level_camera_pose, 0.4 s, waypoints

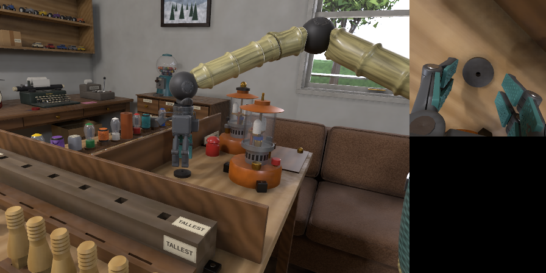R -56 305 826, 2 100 0, 9 0 100, 69. Camera 358, 1 27 96, 100 -5 0
R486576457502600500509500600069

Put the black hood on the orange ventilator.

R486587457501600500510500600069
